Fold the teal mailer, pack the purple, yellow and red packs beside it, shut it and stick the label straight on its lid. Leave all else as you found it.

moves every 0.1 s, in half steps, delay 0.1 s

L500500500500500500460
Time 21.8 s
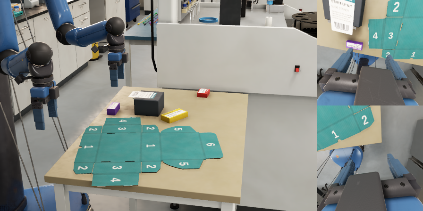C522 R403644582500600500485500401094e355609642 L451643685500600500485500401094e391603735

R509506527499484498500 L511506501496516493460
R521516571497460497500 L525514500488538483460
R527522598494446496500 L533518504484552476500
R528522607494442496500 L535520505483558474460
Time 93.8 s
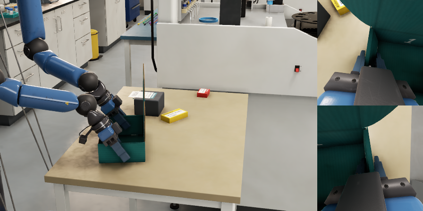C522 R467681588558581487506480402024e359609588 L463676648561579511505510401031e370609691

L510528524521496506490
L510528524516498505490
L507528523514498506490
L507528523514496506490
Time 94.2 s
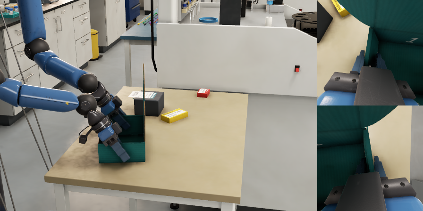C522 R467681588558581487506480402024e359609588 L463676648561579513505512401031e370609691

hold
hold
L509526516494496506510
L509524510476498504506
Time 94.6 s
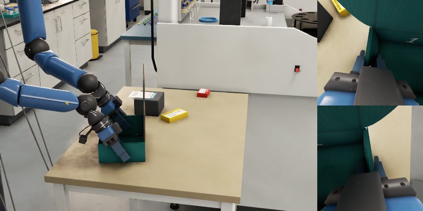C522 R467681588558581487506480402024e359609588 L463676648560579509505507400028e369609692

L509522508484498503500
hold
hold
hold
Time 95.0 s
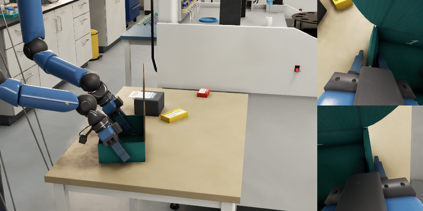C522 R467681588558581487506480402024e358609588 L464678649559580502506499400038e368609693

hold
hold
hold
L505504503509500501500
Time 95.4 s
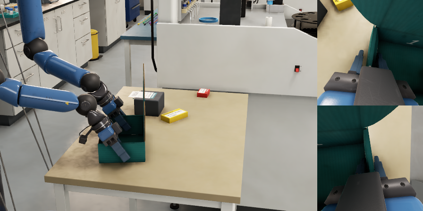C522 R467681588558581487506479402024e358609588 L464678649559580503506500400038e368609693

L504506505515500501463
L504506505
hold
hold
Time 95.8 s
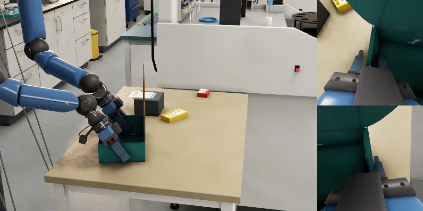C522 R467681588558581487507480402025e359609588 L464678649559580507505505400029e369609692

hold
L505510509507498502500
hold
hold
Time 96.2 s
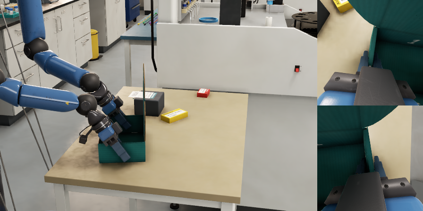C522 R467681588558581487507480402024e359609588 L464678650560580506506504400014e368609692

hold
L504510507520498504500
L506510511531498505500
L504510507527498504500
